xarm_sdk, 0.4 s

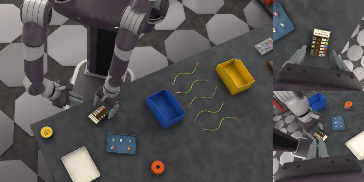R 443 -20 165, -23 66 -71, 95 31 -2, 9. L 393 79 29, 22 -13 -97, -53 -85 -1, 80. Camera 1086 168 1526, -48 2 -88, -18 98 12
right.set_servo_cartesian([443.2, -19.9, 165.3, -178.5, -44.7, 107.2])
right.set_gripper_position(80)
left.set_servo_cartesian([393.2, 79.5, 29.3, -179.6, -14.8, -32.4])
left.set_gripper_position(725)

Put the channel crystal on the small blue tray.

right.set_servo_cartesian([478.4, 58.9, 136.7, -179.4, -44.6, 97.5])
right.set_gripper_position(0)
left.set_servo_cartesian([346.1, 109.5, 87.0, -179.7, -15.1, -32.2])
